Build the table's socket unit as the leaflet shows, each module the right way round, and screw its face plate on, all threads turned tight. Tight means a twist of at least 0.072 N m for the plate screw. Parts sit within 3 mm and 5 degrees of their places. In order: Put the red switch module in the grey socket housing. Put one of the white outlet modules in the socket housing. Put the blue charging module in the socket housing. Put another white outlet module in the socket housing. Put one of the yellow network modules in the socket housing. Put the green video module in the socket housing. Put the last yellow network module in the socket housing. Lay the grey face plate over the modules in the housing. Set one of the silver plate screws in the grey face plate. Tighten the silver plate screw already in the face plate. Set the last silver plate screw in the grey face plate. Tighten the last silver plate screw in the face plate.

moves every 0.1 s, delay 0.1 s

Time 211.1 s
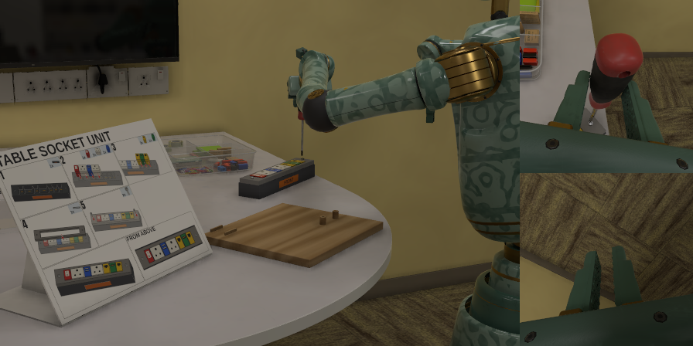C513 R632610870501600499464500407013e693551833 L531587807491554583599500511033e535573690

L500503500
L500504500
L501505499
L501505499
L500505499
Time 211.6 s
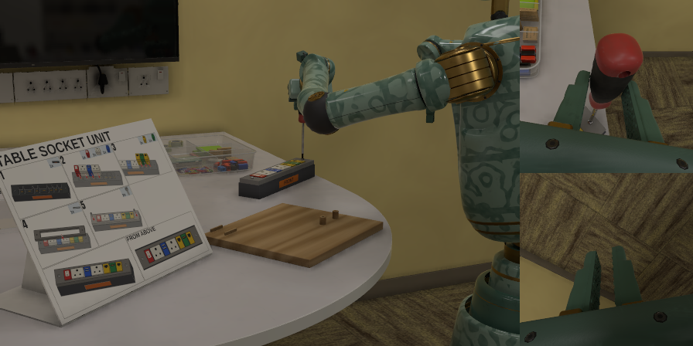C513 R632610870501600499464500407013e693551833 L531589807491554583599500512033e535574690

L500499500
hold
hold
hold
hold
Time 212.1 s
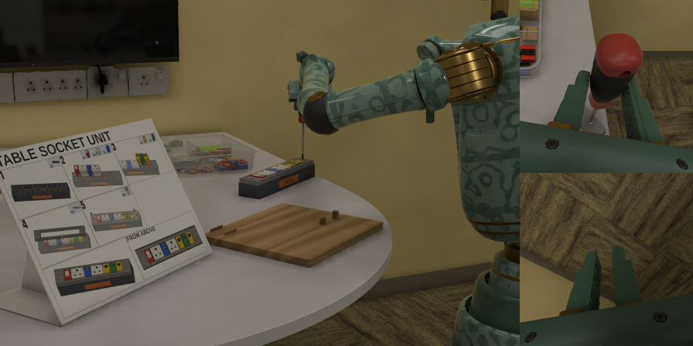C513 R632610870502600499464500407013e693551833 L531589807491555583599500512033e535574690

hold
L501501500500506500500
L501501500500512500500
L500501499500513500500
L500501499500510500500
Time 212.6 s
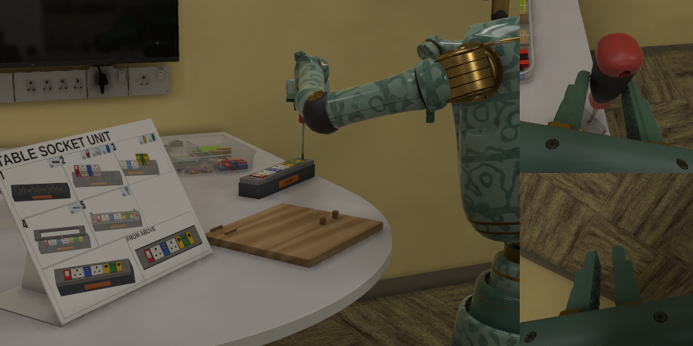C513 R632610870501600500464500407013e693551833 L532589807500554584600500501033e535574689

L500501500499506500500
hold
hold
hold
L501502499500504501500
